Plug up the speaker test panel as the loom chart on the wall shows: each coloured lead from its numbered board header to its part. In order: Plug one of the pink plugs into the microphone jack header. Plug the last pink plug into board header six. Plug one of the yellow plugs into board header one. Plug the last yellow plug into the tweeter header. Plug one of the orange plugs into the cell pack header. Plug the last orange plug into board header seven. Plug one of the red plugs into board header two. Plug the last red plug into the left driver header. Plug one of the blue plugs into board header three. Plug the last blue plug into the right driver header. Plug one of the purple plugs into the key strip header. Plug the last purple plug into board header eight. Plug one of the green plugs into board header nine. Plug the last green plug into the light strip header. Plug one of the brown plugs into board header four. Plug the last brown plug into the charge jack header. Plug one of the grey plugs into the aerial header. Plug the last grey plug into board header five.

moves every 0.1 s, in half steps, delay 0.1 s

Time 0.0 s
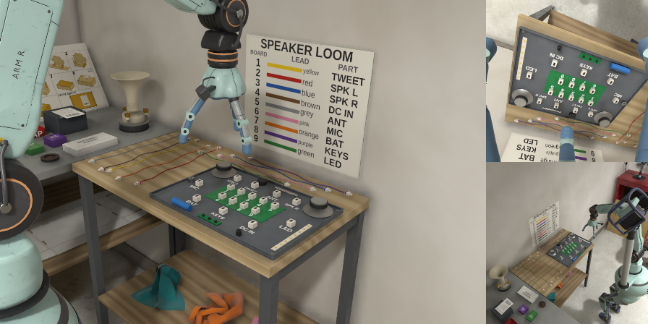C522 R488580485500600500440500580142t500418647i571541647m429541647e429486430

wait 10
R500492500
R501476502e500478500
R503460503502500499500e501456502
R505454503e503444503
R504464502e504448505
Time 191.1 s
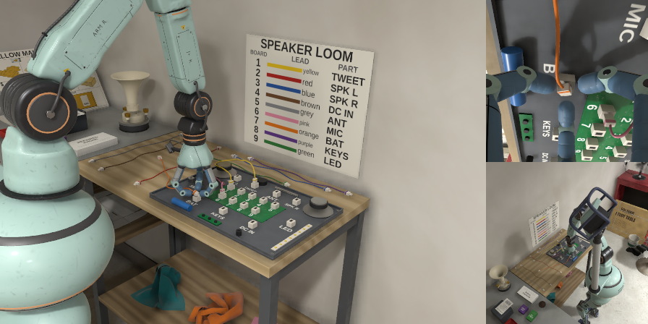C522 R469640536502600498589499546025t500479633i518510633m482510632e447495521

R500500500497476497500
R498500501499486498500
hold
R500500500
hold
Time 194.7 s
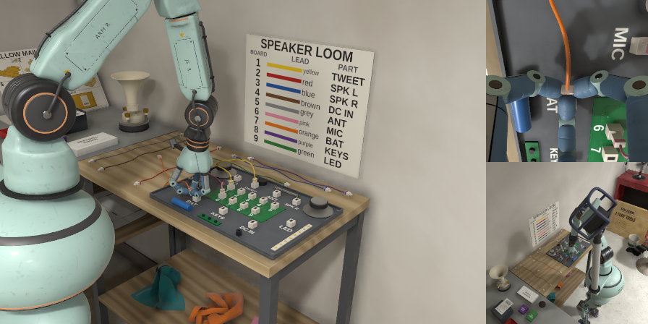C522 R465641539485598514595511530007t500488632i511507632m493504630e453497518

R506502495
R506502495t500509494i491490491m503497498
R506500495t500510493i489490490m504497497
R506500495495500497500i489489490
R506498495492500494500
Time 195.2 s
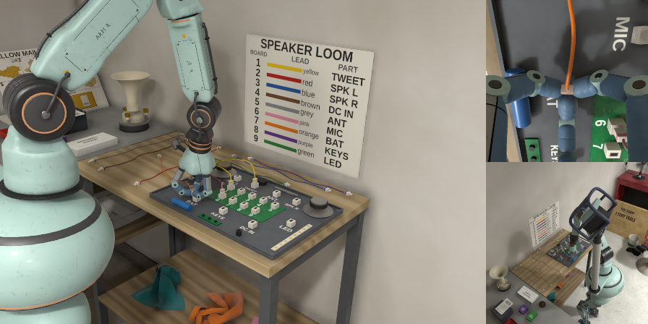C522 R466641538485598514595511530006t500488632i512507632m493504630e453497517

R506496495490500488500i488489489
R508496493486500483500
R508496493483500480500
R508496493483500480500t500511492m501498499
R506498495486500483500
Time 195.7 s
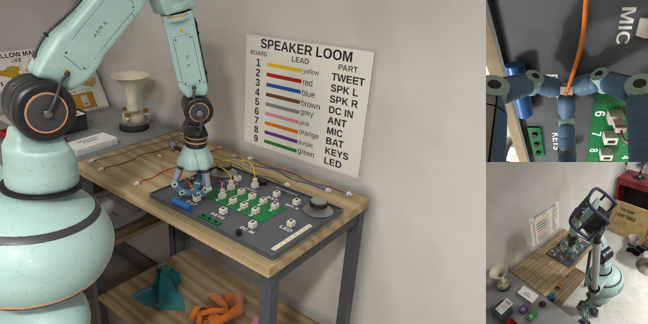C522 R467640537498600502596502529007t500486633i514506632m495502628e447495521

R507500496487500485500t500512491m500500501
R507500496
R507500496496500495500
R503500500
R497500505
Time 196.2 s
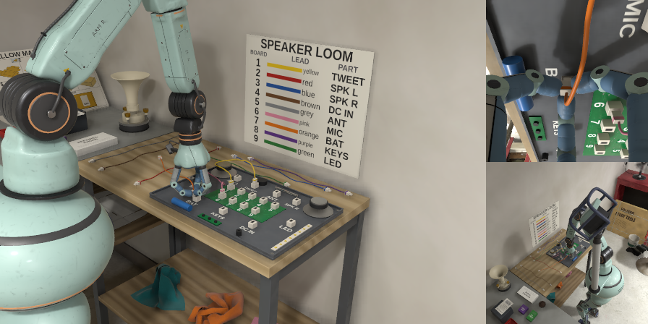C522 R468640536506600494596496529008t500486633i515505633m494503630e445495523

R497498505
R497494503t500512490i485489487
R500490500505500506500
R502488499512500514500t500510492i489489490m498501502
R505490496511500509500t500509493i491489491m499502501
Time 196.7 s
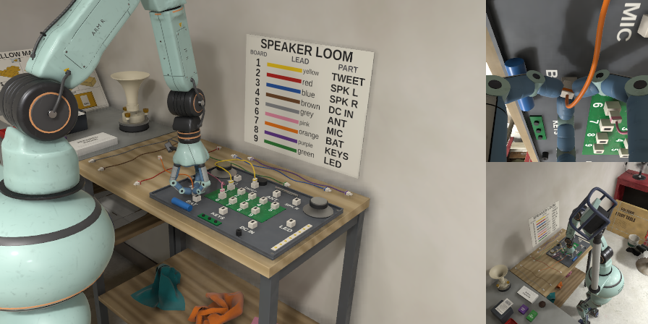C522 R467639537503600496596498529007t500488632i511508632m492503631e445493521

R506492495
R505494496t500504497i493494494m505500497
R505498496t500502500i492500497m511495491
R505500496
Rt500503500i491500497m511494492
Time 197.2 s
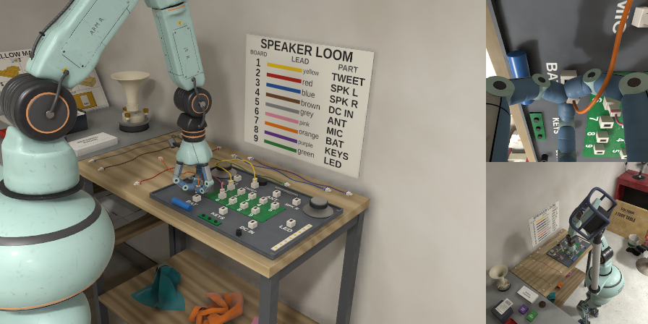C522 R469637536500600500596500529003t500493628i509500629m489506633e446493519

hold
hold
Rt500502499i492501496m509494493
R497500503t500501499i493501496m508494493
R486500512i494502497m507495494
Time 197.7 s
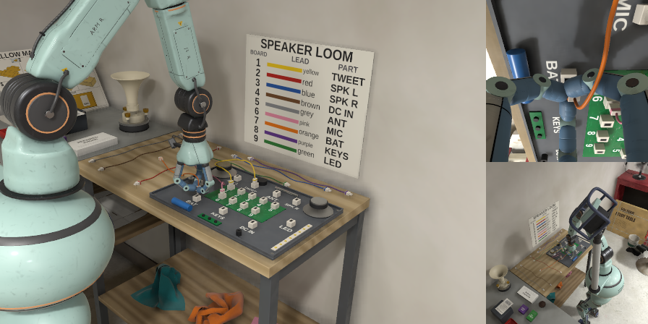C522 R469637536500600500596500529003t500493630i509500630m490507633e445493519

R475498519499498498500t500499500i495502498m506495495
R467498526497500497500i495503498m506496495
R462502530496500498500i495503499
R464506529496500498500i495503498
R468512525497500497500t500501500i494502498m507495495
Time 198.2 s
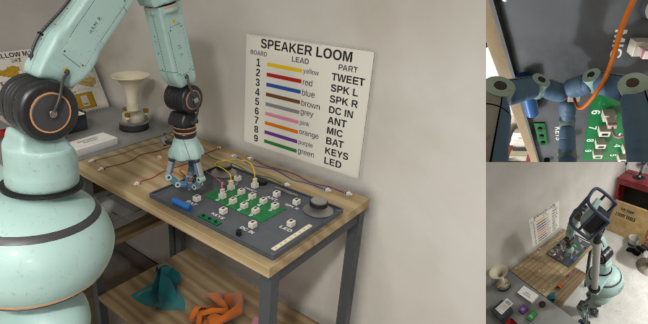C522 R461637542502600497596499529003t500493629i509500630m490506633e440492525

R478520517i493502497m508495494
R488522510t500503499i492501496m509494493
R495512504
hold
Ri492501497m509494494
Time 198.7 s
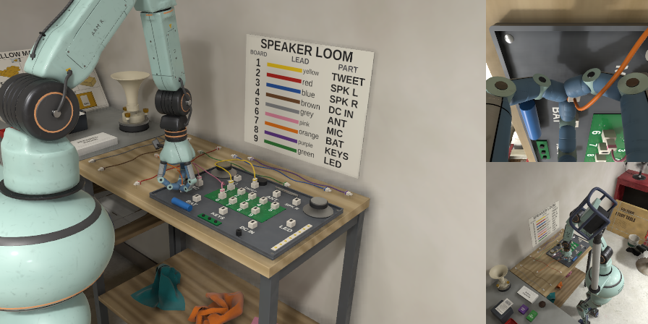C522 R457641545503600496596498529003t500493630i509500630m490507633e440495529

Rm508495494
Rt500502500i493501498m508495495
R501504502t500501500i494502498m507495495
R501506502
R500506500i495503499m506496496
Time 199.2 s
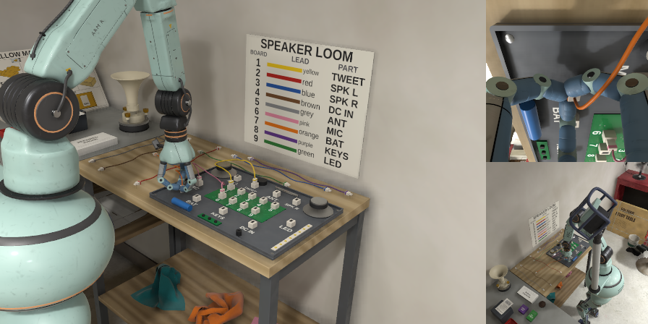C522 R457642545503600496596498529003t500494630i509500631m490507633e440496529

R500506500t500499501i496503500m505497497
R500508500i497503500m504497497
R500500500i497504500
Rt500499501m503498498
hold
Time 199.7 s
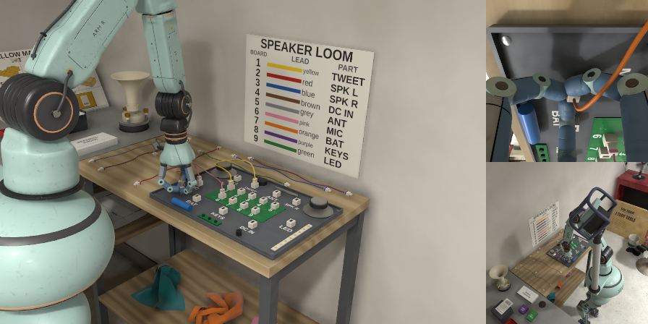C522 R457642545503600497596498529004t500493631i510501632m489506633e441496530

hold
hold
hold
Rt500498501i498503501m503499499
Rt500487502i508509500m493504498
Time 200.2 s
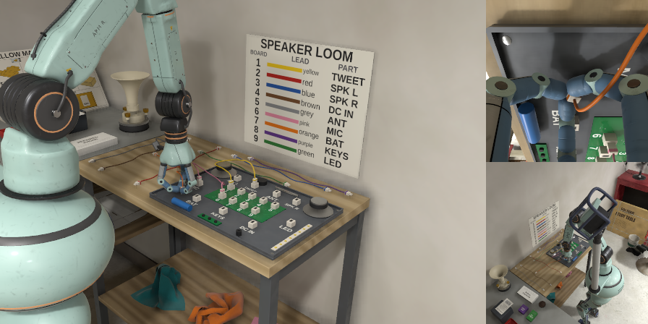C522 R457642545503600497596498529005t500492632i510503632m489506634e441496530

Rt500488501i510510500m492505498
Ri510509499m491505498
Ri504502500m497502500
Rm500500501
Ri498498501
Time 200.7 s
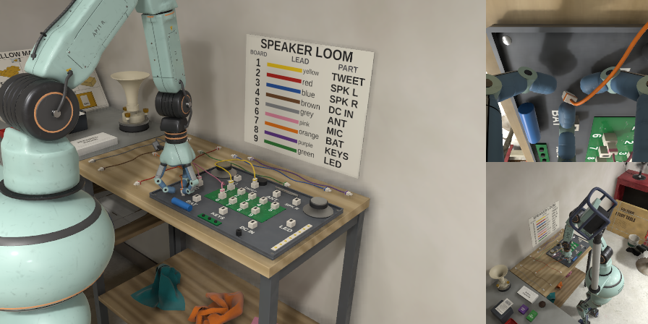C522 R457642545503600497596498529027t500480633i519512632m481511632e441496530

hold
R501500502i499499500
R503500503
hold
R503498500
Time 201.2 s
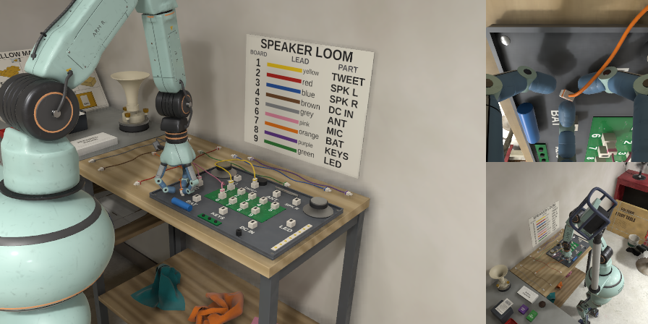C522 R457642545503600497596498529025t500480633i518511633m482510633e441496530

R503496500
R501494502
R500488503
R495484504
R491486508499500498500
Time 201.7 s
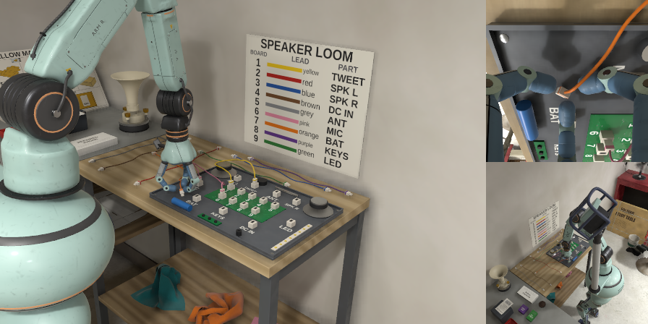C522 R457640546503600497596498529025t500480633i518510633m482510633e439494528

R488490513497500497500
R486492515497500497500
R491494511
R495496504499500498500
R498500501
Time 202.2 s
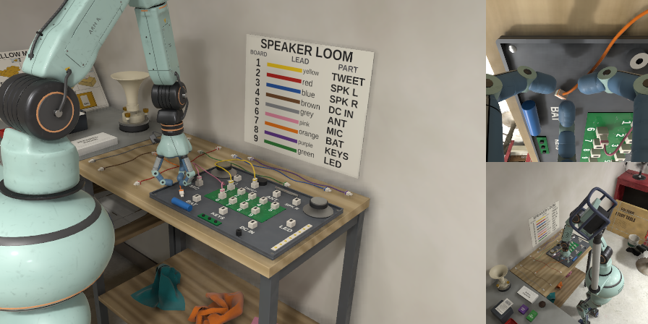C522 R455638549505600495596496529025t500480633i518510633m482510633e436493530

hold
hold
R505502493500522500500
R510502484500544500500
R510504481501554502500
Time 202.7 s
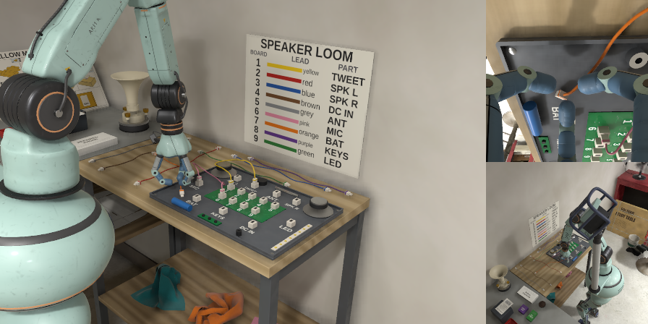C522 R455638548505600494598496518025t500480633i518510633m482510633e437493529

R510506481501554502500
R511510482500548500500
R510514484500540500500
R508518488500522500500
R505520493
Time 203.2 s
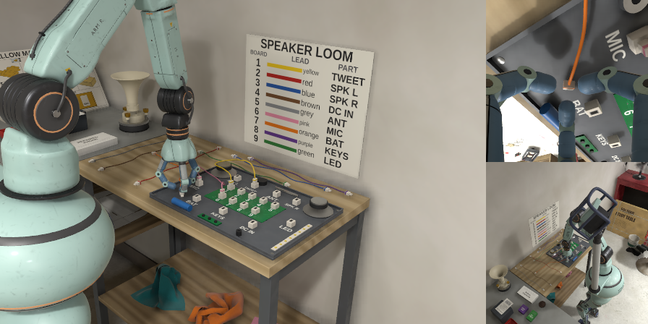C522 R458641543502600493597497475025t500480633i518510633m482510633e441496529

R500514497
R499506498
R500500500500500500500
hold
hold
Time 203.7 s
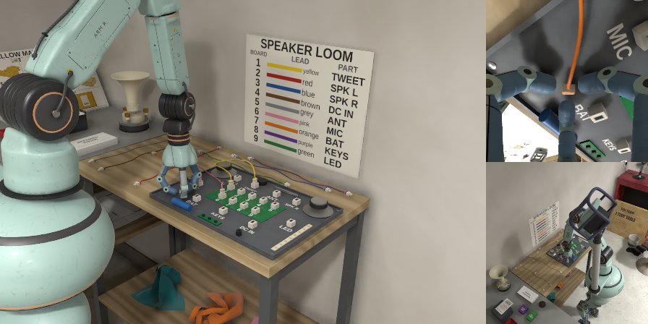C522 R458643542502600493597497474025t500480633i518510633m482510633e442497530

R503500500t500505500i496497500m504498500
hold
Rt500505500i496497500m505497500
R502500499t500504500i495498500m505497500
Rt500504500i495498500m504497500
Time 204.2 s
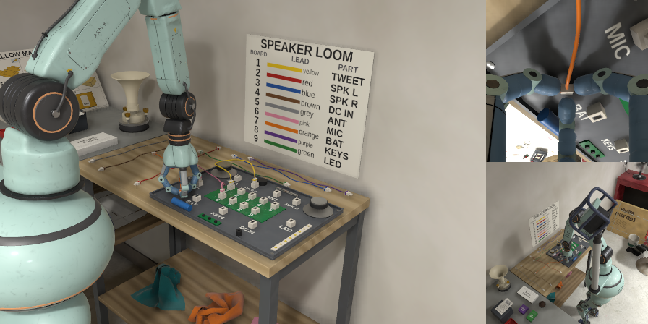C522 R459643542502600493597497474014t500485633i514508633m487507633e443497529

Rt500500499i499500500m502499500
Rt500503497i495496496m504498497
Rt500507494i491493491m509495492
Rt500510493i487491489m512493490
Rt500508495i490492492m509495493
